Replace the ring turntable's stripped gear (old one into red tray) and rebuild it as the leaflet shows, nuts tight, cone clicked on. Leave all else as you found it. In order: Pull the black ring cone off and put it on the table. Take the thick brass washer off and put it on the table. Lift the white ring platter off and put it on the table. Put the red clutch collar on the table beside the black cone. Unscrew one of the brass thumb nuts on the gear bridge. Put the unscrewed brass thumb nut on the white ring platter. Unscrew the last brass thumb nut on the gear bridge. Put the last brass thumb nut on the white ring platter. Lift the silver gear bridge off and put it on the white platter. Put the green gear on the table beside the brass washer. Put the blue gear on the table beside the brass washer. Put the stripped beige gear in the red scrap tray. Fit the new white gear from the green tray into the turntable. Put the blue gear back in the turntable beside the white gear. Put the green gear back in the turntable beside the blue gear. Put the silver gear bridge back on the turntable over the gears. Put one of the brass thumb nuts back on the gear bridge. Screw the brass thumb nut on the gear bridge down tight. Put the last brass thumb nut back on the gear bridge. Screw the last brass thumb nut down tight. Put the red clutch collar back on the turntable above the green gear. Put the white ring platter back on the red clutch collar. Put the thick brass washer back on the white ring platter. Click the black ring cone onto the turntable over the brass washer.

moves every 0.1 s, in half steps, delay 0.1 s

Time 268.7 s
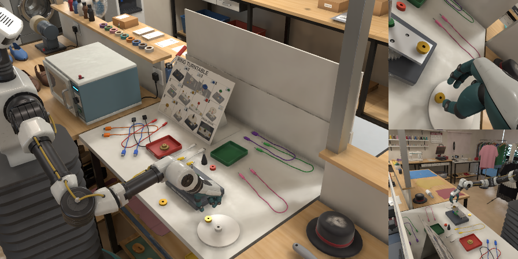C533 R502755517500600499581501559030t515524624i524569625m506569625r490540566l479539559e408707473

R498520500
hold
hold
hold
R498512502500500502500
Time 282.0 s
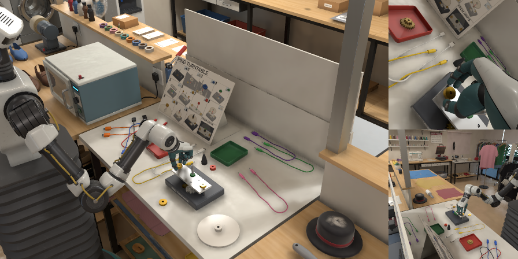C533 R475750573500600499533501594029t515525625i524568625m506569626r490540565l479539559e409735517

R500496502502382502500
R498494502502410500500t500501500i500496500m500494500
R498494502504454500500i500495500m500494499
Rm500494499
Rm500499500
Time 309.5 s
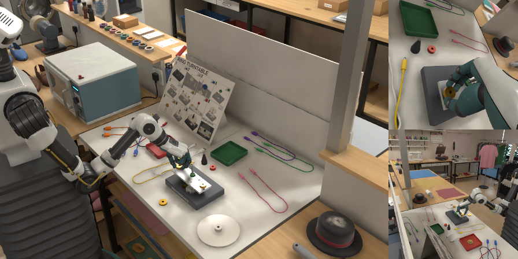C533 R476751572500600501598500481016t514530624i524562625m506561625r490541557l478541551e387743555

hold
R498496504500500500500
hold
hold
Rt502513496i499493498m500493497
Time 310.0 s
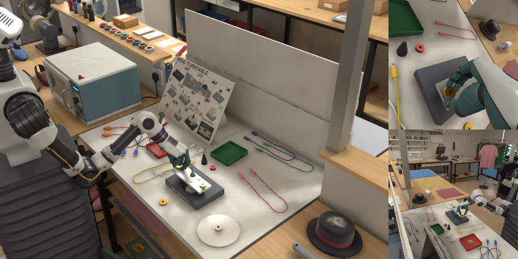C533 R475751572500600500596500474016t514530624i524562625m506561625r490542556l478542551e387743556

R498496504500498500500t500502500i500499500m500499500
R498496504500496500500t500498500i500502500m500502500
R498496504500494500500t500497500i500504500m500504500
R498496504500492500500t500496500i500505500m500505500
R498496502498484500500m500503500
R498498500498466500500t500499500i500502500
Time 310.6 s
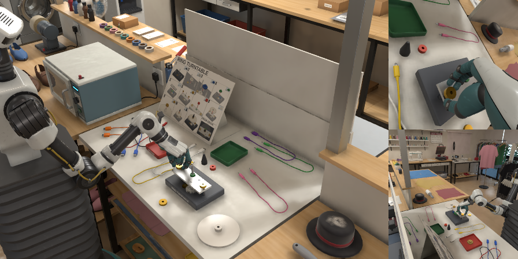C533 R476750573500600500598500479026t514525624i524567625m506566625r490542556l478542551e387743556

R498498500500434502500t501500500m500502500r500498503l500499501
R498498500500408502500i500501500r500498506l501498505
R496496500502398500500m501502500r500499505l500498504
R496496500502398500500r500500503l501499506
R496496502502398500500r500500502
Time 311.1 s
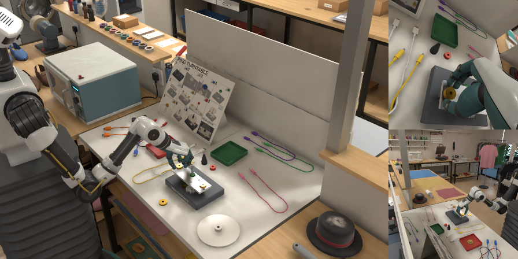C533 R476751573500600499585500553029t515525624i524569625m506568625r490541561l478540555e394744532

R496496502502398500500r500500502l501499504
R496494502502396502500r500500502l500500502
R498496502502390502500r500500502
R500496500502384502500t500505500i500495500m500495500r500500503l500500501
R500496500502384502500
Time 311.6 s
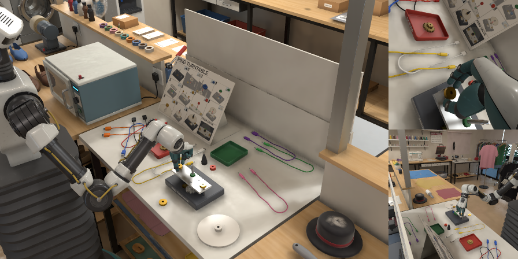C533 R475751573500600499515501599029t515525624i524569625m507568625r490541564l479539559e408736517

R498494502502402500500i500495500m500495500
R498494504502446500500t500501500i500495500m500494500
Rt500499500i500495500m500494500
Ri500494500m500499500
R496496500500500500500t500510498i499497499m499497498r500500499l500500499
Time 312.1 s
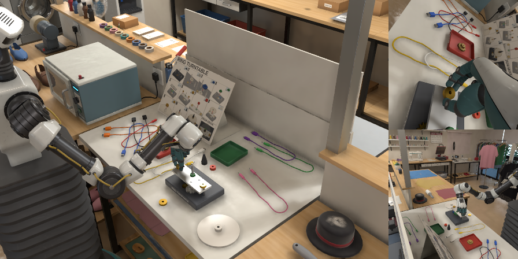C533 R476751573500600500461500592021t516526625i524561626m507561626r490541566l479539560e419729524

R498496498500506500500t501519495i498494497m499493496r500500497l500500497
R498498498500544500500t501523493i498493497m499491496l501500497
R498498502498590500500t501517495m500492497r500500497
R496496502498616500500t501517495m500492496r500500497l501501497
R498496502500618498500t501520494i498490497m500490496
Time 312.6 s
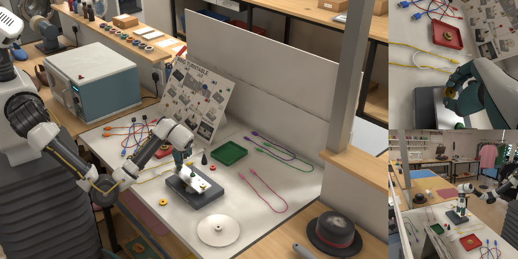C533 R476751573500600499503501600017t516529624i524561625m506562626r490540563l479539557e414732518

R498496502500612498500t502522492i498489496m499488494r500500497
R498496504500606498500m499488495r500500497l500500498
R498496502500602498500i498490496l500500498
R498496502498602500500r500501497l500500498
R498496502498602500500
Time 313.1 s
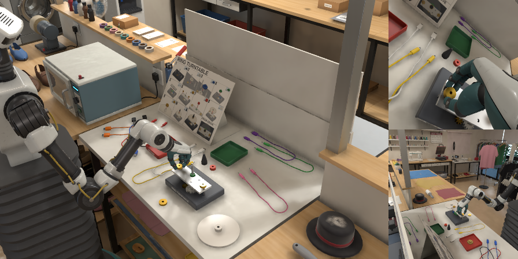C533 R476751573500600501584499555017t515529624i524561625m506562625r491540559l479540553e396744528

R498496502498604500500
R498496502498610500500r499501499l500501499
R498496502496586500500
R498496502496540500500
Rr500501499l500501499
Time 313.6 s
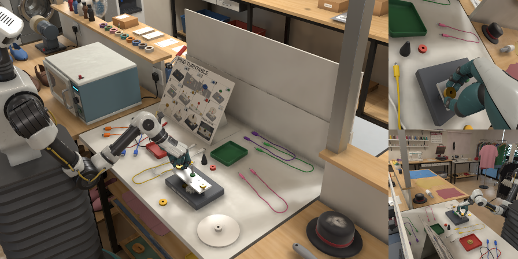C533 R476751573500600500597500474017t515529624i523561625m506562625r490542557l478541551e387743556

Rt502515496i499493498m500491496
Rr500501499
Rt502511498i499495499m500494498
Rt500504499i500499499m500498499
R496496502500496500500t500499500i500501500m500501500r500499500
Rt500497500i500503500m500503500
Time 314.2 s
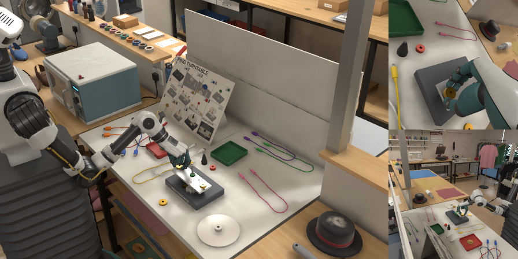C533 R476751573500600500597500475020t515528624i524562625m506563626r490543556l478542551e387743556

R496496502500494500500t500496500i500505500m500505500
R498496502500486500500
R498498500500472500500t500499500i500503500m500504500r500500501l500499501
R498498500500442500500i500502500r500499504
R498498500500416500500i500502500r500499507l501498505
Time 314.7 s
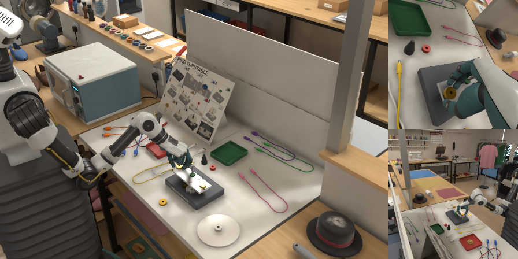C533 R476751573500600500600500498028t514525624i524567625m506569626r490541557l478541551e387744551

R498496500500402500500l501499504
R496496500500398500500r500499504l501498504
R496496502502398502500r500499503l500499504
R496496502502396502500r500500502l500500504
R496494502502398502500r500500502
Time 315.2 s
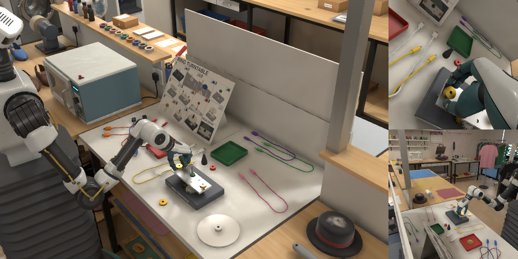C533 R476751573500600499571501570029t515525624i524569625m506569626r490540564l479539557e396744528

R498494502502398500500t500505500i500496500m500494500r500500502
R498496502502400502500
R498496502502408502500t500505500i500495500m500494500
R498494502504442500500t500499500i500495500m500494500
R500496502502478500500t500500499i500495500m500499499
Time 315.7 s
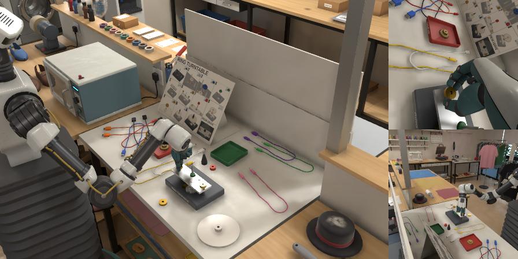C533 R475751573500600500491500600021t515527625i524563625m506563626r490540566l479539559e414732518

R498496500i500495500
Rt500508498i499498499m500496498r500500499
Rt501516497i499495498m500492498r500500497l500500498
Rt502518495i498493497m500491497l501500497
R498498502500508500500m500491497r500500497
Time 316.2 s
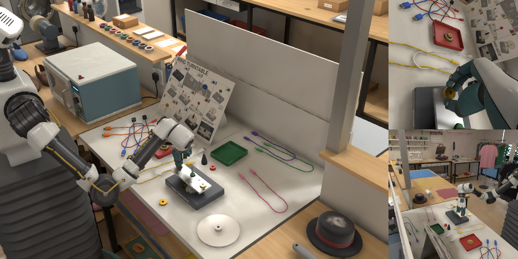C533 R476751573500600500490500600018t515529624i524562625m506561625r490540564l479539558e414732518

R498498502500540500500i499492497r500500497l501501498
R496498502500572500500t502517495i499491497m499491496r500500497l500500498
R496498502500586500500t502519494i499491497m499490496r500500497l500500498
R496498502500590500500t503521493i498490496m499489495r500500497l500500498
R498496502500590498500t504523493i498490497m500488495l500501498
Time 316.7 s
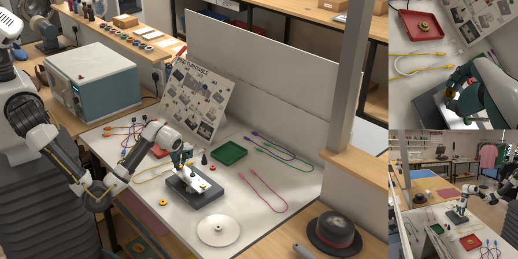C533 R476751573500600500539500592017t513529624i524561625m506561625r490540560l479540555e407736516

R498496502498592498500r500501498l500501498
R498496502498590500500t506523493i498490497r500501498l500501498
R498498502498590500500l500501498
R498498502498592500500
R498498502498586500500t510523493m499486494r499501499
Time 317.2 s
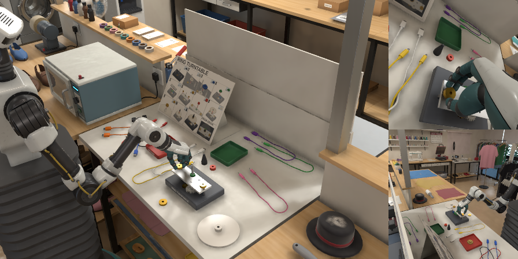C533 R476751573500600501593500536016t510530624i524560625m507562626r491541557l478541552e393745535

R498498502498564500500
R498498500500496500500t514523493i498492497m498485493r499501499
R498498500500474500500
hold
Rt505523492r500502499
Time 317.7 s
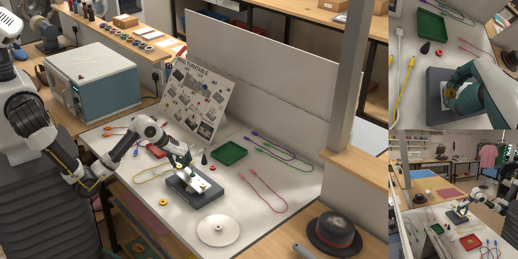C533 R476751573500600502599500516016t517530625i523559625m506562626r490542556l478542551e389745545

hold
Rt503520493i499494498m499487494
R496496498498500500500t502509498i499497499m500494498r500499500
R496498496496498502500t500499500i500501500m500501500
R496498498496496502500t500497500i500502500m500502500
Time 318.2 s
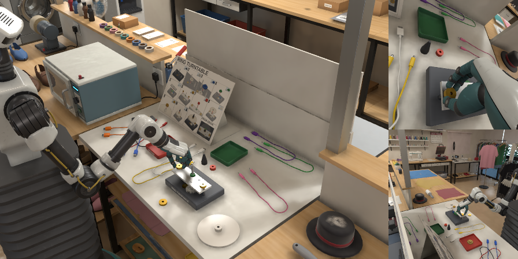C533 R476751573500600500599500517018t517529625i524560625m506563626r490542556l478542551e389745545

R496498498498496500500t500495500i500504500m500504500
R496498498500490500500t499494500i500507500m500506499r500499503l500499501
R496496500500482500500t499497500i500507500r500499504l501498505
R498496502500464500500r500499508l500499504
R498496502500446500500t499505500i500499500m500498500r500499508l501499507
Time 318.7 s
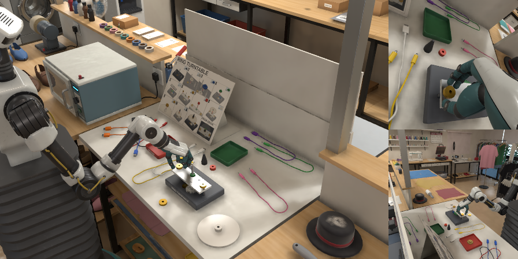C533 R475751572500600500596500527030t516523625i524568625m506569625r490541559l478540554e390745543

R498496502500434500500t499507500i500496500m500495500
R498496502500430500500
R496496502502450500500t500506500i500496500m500495500
R496496502502476500500t500500499i500496500m500495500
Rt500502499i499500500m500499500
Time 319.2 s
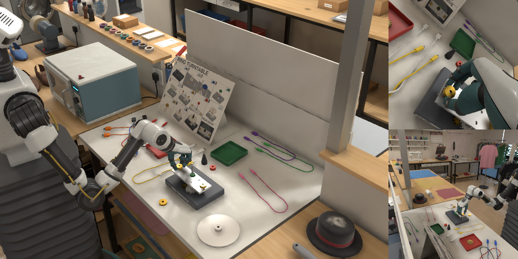C533 R475751572500600499572500569020t516530625i524565625m506564626r490540566l479539560e397743526

Rt500510497i499496499m500496498r500500499l500500499
Rt501520494i499493497m500493496r500500497l500500497
R498496502500512500500t501518495i499493498
R500496502500546500500t502519494i499493498m500492497r500500497
R500496504500580500500t502519494i499492498m500491497r500500497l501501498
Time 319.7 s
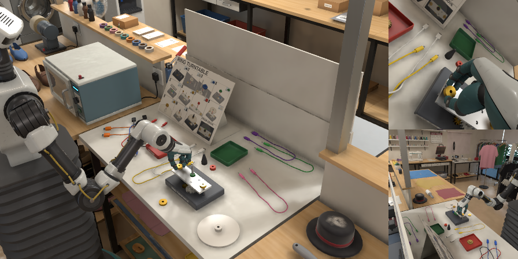C533 R475751572500600499576501565017t515532624i524564625m506564625r490540564l479540557e397743526

R500496502500596498500t504521492i498490497m500490496l501501498
R500496502498600498500t506522492r500500497l501501498
R500496502498600500500t509522492i498492497r500500497l500500498
R500496502498588500500t512521493l500500498
R498498500500496500500t515521493m499489495r500501497l500500498
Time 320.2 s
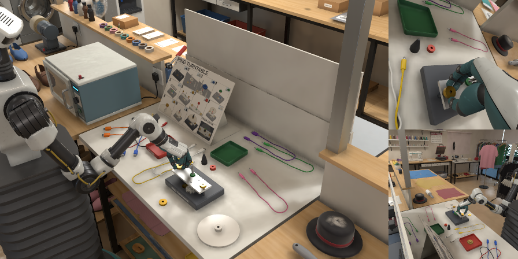C533 R475751572499600500599501488014t506533623i524563624m507563625r490540559l479540554e387744551

Rt518521493i498492497l500501498
hold
R500496506t514521493i498488497m499493498r500501499l500501499
hold
Rt511518494i498488497m499496499
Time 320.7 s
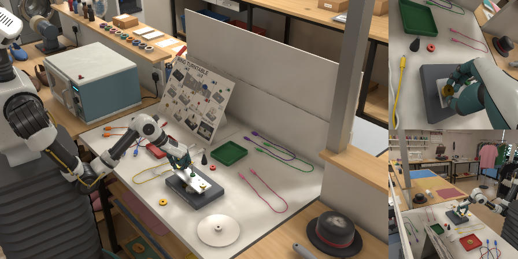C533 R475751571499600500600501498014t512533623i524565625m506559623r490541557l478542551e388745550

R499496512t505508498i499495499m500499499
R501496516500498498500t500499500i500501500m501501500r500499500
R501496518500496498500t501498500i500503500m501503500
R501496516t502496500i500505500m501504500
R499496512502494500500i500503500
